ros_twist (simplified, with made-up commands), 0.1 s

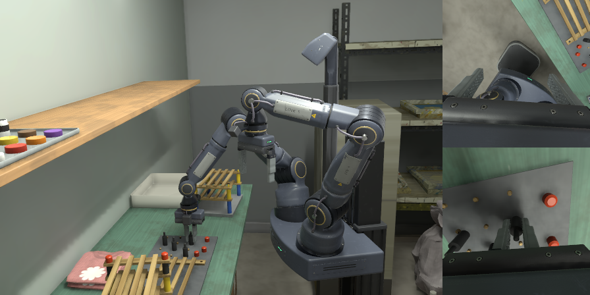R 486 -152 34, 0 0 -100, -93 37 0, 19. L 297 242 410, 0 0 -100, 50 -87 0, 110. Base. Camera 556 1429 793, -13 -96 -24, -99 14 -4

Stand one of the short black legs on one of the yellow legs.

right_twist: {linear: {x: 0.001, y: -0.004, z: 0.055}, angular: {x: 0.00, y: 0.00, z: 0.00}}
right_gripper: {position: 0.000}
left_twist: {linear: {x: 0.000, y: 0.000, z: 0.000}, angular: {x: 0.00, y: 0.00, z: 0.00}}
left_gripper: {position: 0.110}
cmd_vel: {linear: {x: 0.000, y: 0.000}, angular: {z: 0.00}}
